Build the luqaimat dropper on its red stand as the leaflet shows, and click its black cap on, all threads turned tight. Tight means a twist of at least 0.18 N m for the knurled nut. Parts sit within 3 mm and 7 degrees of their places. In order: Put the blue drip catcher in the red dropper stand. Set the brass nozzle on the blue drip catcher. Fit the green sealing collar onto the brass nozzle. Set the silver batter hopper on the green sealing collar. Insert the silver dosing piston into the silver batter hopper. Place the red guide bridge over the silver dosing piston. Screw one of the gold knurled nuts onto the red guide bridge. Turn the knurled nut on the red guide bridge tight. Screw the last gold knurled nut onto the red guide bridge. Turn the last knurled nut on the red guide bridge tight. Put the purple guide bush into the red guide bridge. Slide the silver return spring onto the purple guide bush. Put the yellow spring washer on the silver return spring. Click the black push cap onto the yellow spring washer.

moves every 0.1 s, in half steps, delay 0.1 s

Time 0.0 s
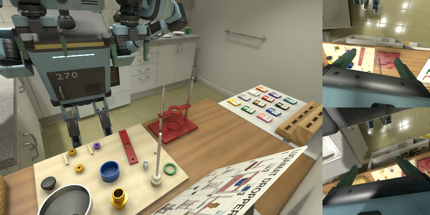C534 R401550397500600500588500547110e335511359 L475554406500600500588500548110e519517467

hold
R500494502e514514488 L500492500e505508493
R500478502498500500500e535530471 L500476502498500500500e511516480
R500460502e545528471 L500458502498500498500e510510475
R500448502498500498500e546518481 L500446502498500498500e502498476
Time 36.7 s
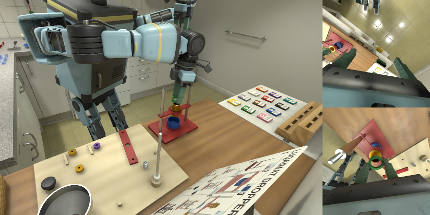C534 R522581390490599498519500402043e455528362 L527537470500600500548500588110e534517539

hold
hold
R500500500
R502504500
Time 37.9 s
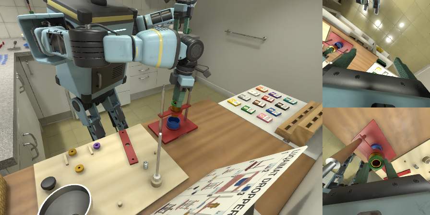C534 R523586390491600498519499402043e456530362 L527537470500600500548500588110e534517539

R500512500
R500512500
R500512500
R500510500
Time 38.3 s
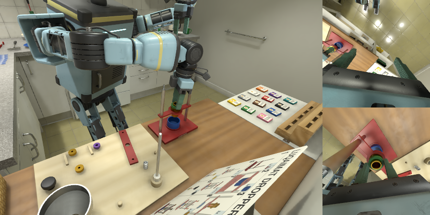C534 R523589390491600498519499402043e456532362 L527537470500600500548500588110e534517539

R500510500
R500510500
R500508500
hold
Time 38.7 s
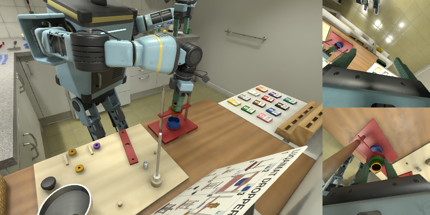C534 R523591390491600498519499402043e456533362 L528537470500600500548500588110e534517539

hold
R500500500500500500519
hold
hold
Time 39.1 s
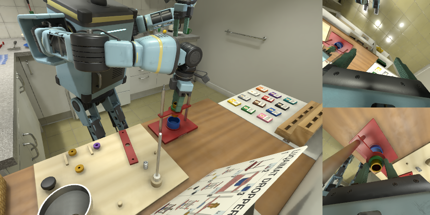C534 R523591390491600498519499402051e456533362 L527537470500600500548500588110e534517539

hold
R500494500
R498470500500498500500
R497444495500496498500
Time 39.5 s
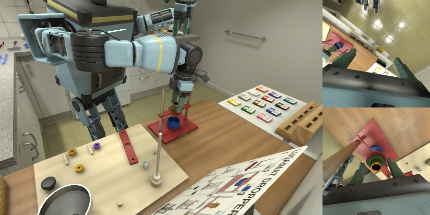C534 R523590390491600498519499402062e456533362 L528537470500600500548500588110e534517539

R486426486500492498500
R473424476500490498504
R456440459500488498500
R440466444502488498508
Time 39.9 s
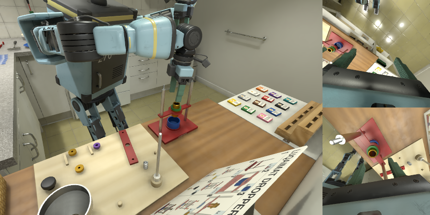C534 R519575386493600497525499403066e452526359 L528537470500600500548500588110e534517539

R431490435502490498500
R428504430500490498508e419500447
R426514430500490500500
R426516430502490500508
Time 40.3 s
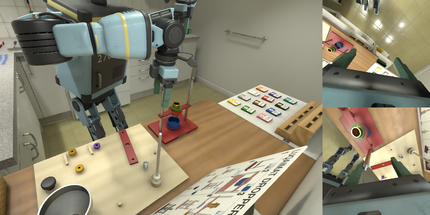C534 R504573371495600497533499406082e436524347 L527537470500600500548500588110e534517539

R428518428502492498500
R433516425500492498508
R435516421500490500500
R438516419500490500508
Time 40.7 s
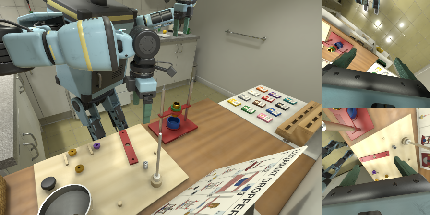C534 R489577355497600498540500408098e417528338 L527537470500600500548500588110e534517539

R442516418500490498500e427510487
R445516414500490498504
R447516411500492498500
R451516411502492498500
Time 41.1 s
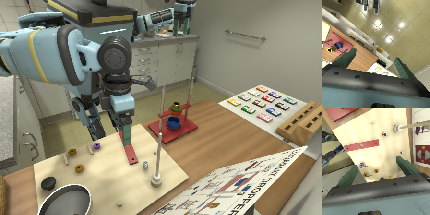C534 R476580336498600498547500412110e401531335 L527537470500600500548500588110e535517539

R455518410502490500500
R458518408500490500500
R460516407500492498500
R460516407500492498500
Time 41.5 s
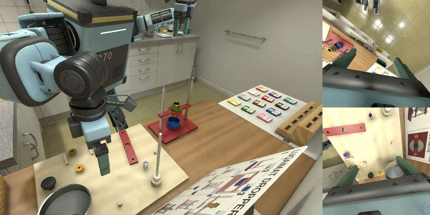C534 R467584316499600500553500415110e392534334 L528537470500600500548500588110e535517539

R462516409500492500500
R465514415500492500500e502498500
R472512433500494500500
R481508452498496500500
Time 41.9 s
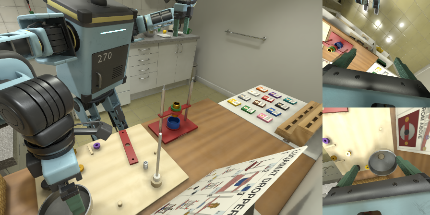C534 R459587297500600501557501418110e391536334 L528537470500600500548500588110e535517539

R490504476
hold
hold
R502502500
R502522498500500498500
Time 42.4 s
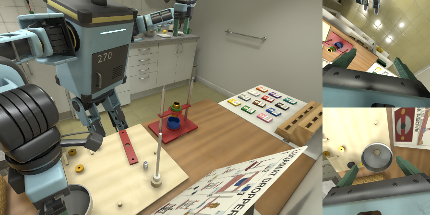C534 R457588292500600500559500419110e392536334 L527537470500600500548500588110e535517539

R503542496
R501546496
R502540498
R500526500
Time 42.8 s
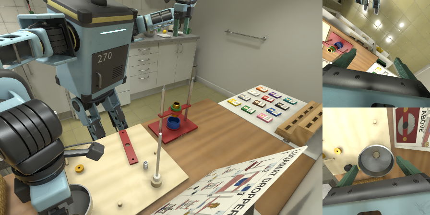C534 R457594291501600500559500419110e392538334 L527537470500600500548500588110e535517539

R500512502
hold
hold
R500500500500500500487
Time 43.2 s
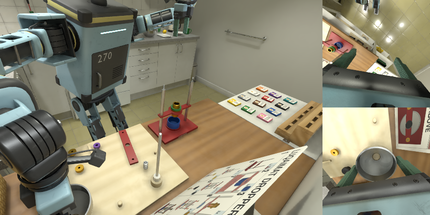C534 R458599291501600500559500419110e392539334 L527537470500600500548500588110e535517539

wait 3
R500500500500500500492
hold
hold
R500470500
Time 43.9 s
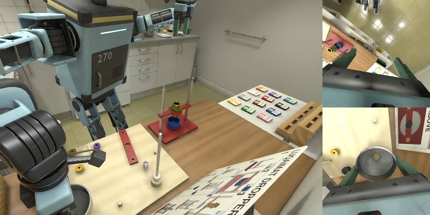C534 R458599291501600500559500419104e392539334 L528537470500600500548500588110e535517539

R502438500
R509412506
R516402515
R530404527
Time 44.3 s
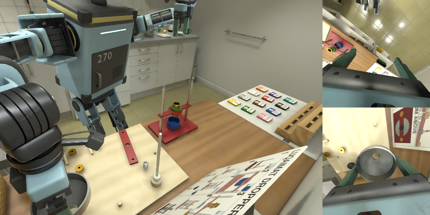C534 R459585292501600500559500419104e392536334 L527537470500600500548500588110e535517539

R546416542e532462503
R560432556
R569446563
R574460568
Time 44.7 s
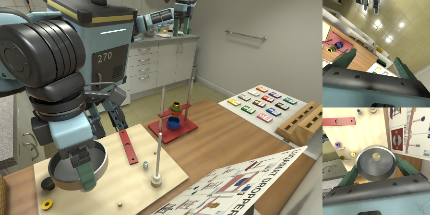C534 R469567303501600500559500419104e398529335 L527537470500600500548500588110e534517539

R576466571
R573468574
R571468576
R569468578
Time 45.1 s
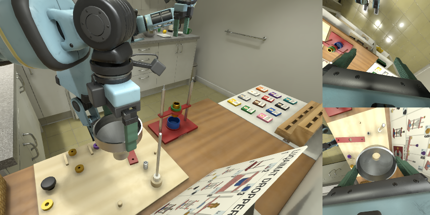C534 R485560319501600500559500419104e410525337 L528537470500600500548500588110e535517539

R566466579
R564466583e553472525
R560466584
R555466588
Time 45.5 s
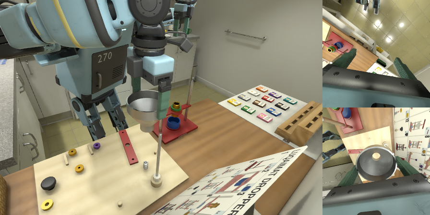C534 R499553337501600500559500419104e422520342 L528537470500600500548500588110e535517539

R552466591
R549466591
R546468592
R542468596
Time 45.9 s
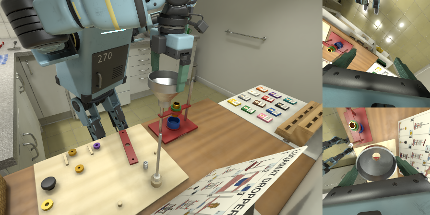C534 R510546357500600500559500419104e434515349 L528537470500600500548500588110e535517539

R540470595e543462547
R540478595e541460551
R538494593e541478547
R532526580e535502532
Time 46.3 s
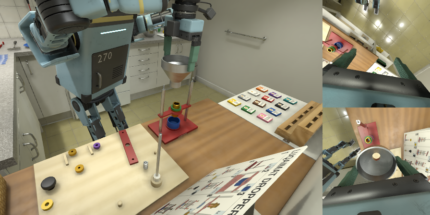C534 R518541378500600500559500419104e444508359 L527537470500600500548500588110e535517539

R525554561
R514580537
R507590517
R501580506
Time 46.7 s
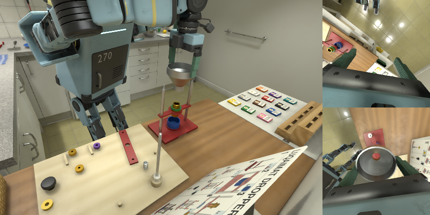C534 R523554390500600500559500419104e451511363 L528537470500600500548500588110e535517539

R498558502
R498530500
hold
hold
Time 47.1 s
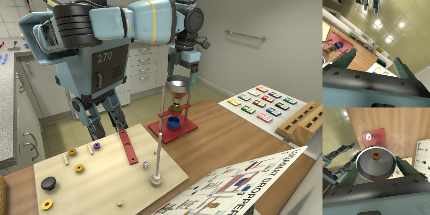C534 R523565390500600500559500419104e451518361 L528537470500600500548500588110e535517539

hold
R500502500
R500506500
R500508502
R500510502
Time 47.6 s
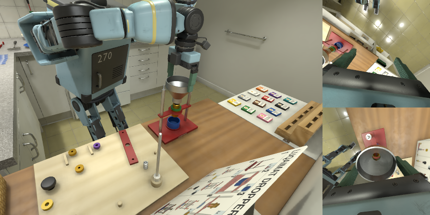C534 R523565390500600500559500419104e451518360 L528537470500600500548500588110e535517539

R500510502
R500510500
R500510500
R500510500
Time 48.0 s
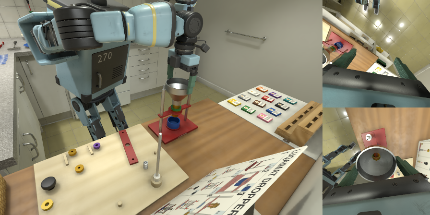C534 R523568390500600500559500419104e451519360 L528537470500600500548500588110e535517539

R500510500
R500510500
R500510500
R500508500
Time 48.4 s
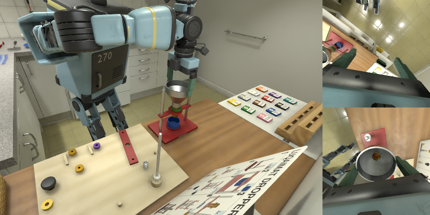C534 R523570390500600500559500419104e451521360 L528537470500600500548500588110e535517539

R500508500
hold
hold
R500500500
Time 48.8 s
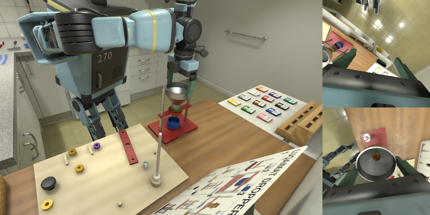C534 R523572390500600500559500419104e451521360 L527537470500600500548500588110e535517539

R500502500
R500504500
R500498500
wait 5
R500500500500500500510
hold
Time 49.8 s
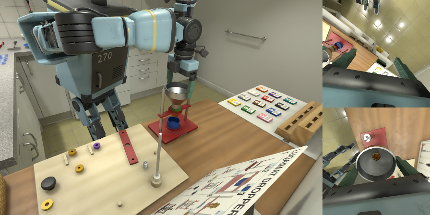C534 R523572390500600500559500419104e451521360 L528537470500600500548500588110e535517539

hold
hold
hold
R500478500
R500452498
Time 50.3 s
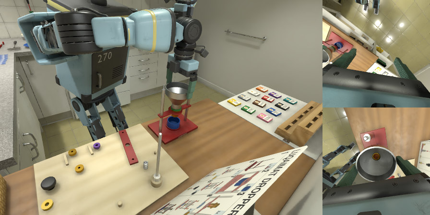C534 R523572390500600500559500419110e451521360 L528537470500600500548500588110e535517539

R502442488
R502450472500500500494
R505464444
R507480420500500500480
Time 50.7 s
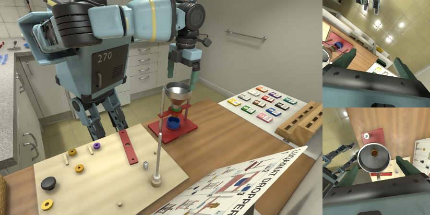C534 R523561387501600500559500419104e451517361 L527537470500600500548500588110e535517539

R507490404
R504494397500500500473
R496494396
R488492397498500500472
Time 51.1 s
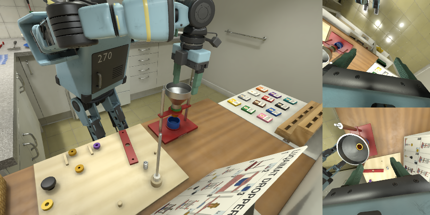C534 R525558368501600501559500419070e449518358 L528537470500600500548500588110e535517539

R478492397
R467492400498500500487
R456492406
R447492411
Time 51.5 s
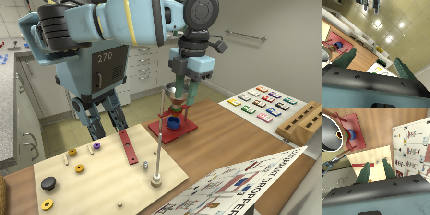C534 R521556345501600500559500419037e445518355 L528537470500600500548500588110e535517539

R446498417
R448508421
R459520441
R475528464
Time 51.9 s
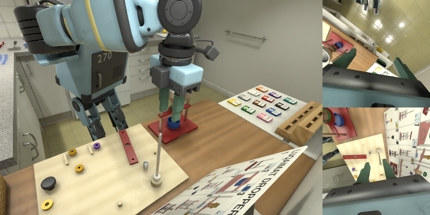C534 R509556327501600500559499419037e437519349 L527537470500600500548500588110e535517539

R488522484500500502500
hold
R500500500
hold
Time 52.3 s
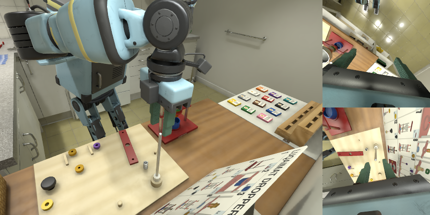C534 R506560321500600500559500419037e434522346 L528537470500600500548500588110e535517539

R500502500
R502518502
R503540505e493510495
R502556502
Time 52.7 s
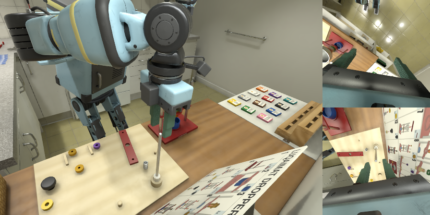C534 R506563322500600500559500419037e434522346 L527537470500600500548500588110e535517539

R500560502
R498558500
R500546500
R500530500
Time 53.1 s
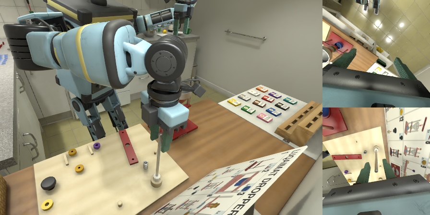C534 R506575322500600500559500419037e432527344 L528537470500600500548500588110e535517539

R500514502
R500504500
hold
hold
R500500500500500500464
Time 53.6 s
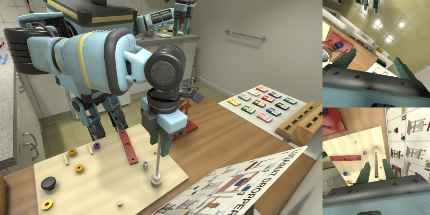C534 R506578322500600500559500419037e432529344 L527537470500600500548500588110e534517539

hold
hold
hold
hold
